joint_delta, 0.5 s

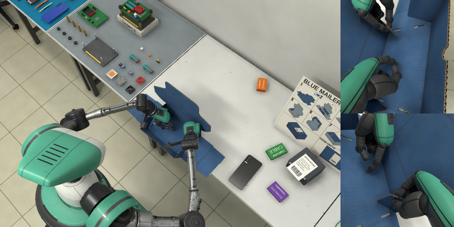R joints 58 42 -58 99 55 -50 -3, 579 -88 53, 22 1 -97, 64 76 15, 0, tips 14 42 123, 17 53 125, 6 45 63, -10 43 56, -22 42 51. L joints 48 26 -43 95 48 -80 -6, 521 64 21, -11 12 -99, -65 74 16, 0, tips 33 -78 95, 28 -110 120, 5 -40 64, -10 -37 59, -22 -38 54. Torso joints 229. Base. Camera 22 -651 1699, 30 38 -87, 69 -72 -7

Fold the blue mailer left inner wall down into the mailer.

R539458498414609414453500t508528485i506470483m500500501r500500500l500500500 L507494490484498486498500t500500499i500507502m500500500r500500500l500500499 T499 B500500500
